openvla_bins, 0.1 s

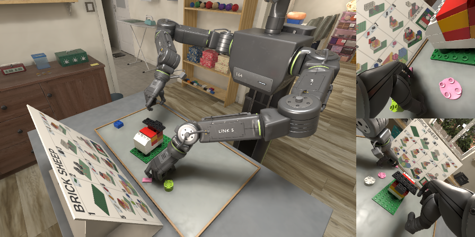R -89 -43 733, -1 81 59, -63 45 -64, 27, tips 13 12 90, 13 67 92, 5 37 62, -9 34 56, -18 33 50. L -60 198 624, -1 81 58, 93 -21 31, 29, tips 13 -11 91, 13 -68 91, 6 -36 62, -9 -34 55, -18 -32 50. Base. Camera 535, 1 -81 -59

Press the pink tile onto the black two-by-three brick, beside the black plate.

128 128 128 128 128 128 88 128 128 128 128 128 128 128 128 128 128 128 128 128 128 128 128 124 126 128 128 128 89 128 128 128 128 128 128 128 128 128 128 128 128 128 128 128 128 128 128
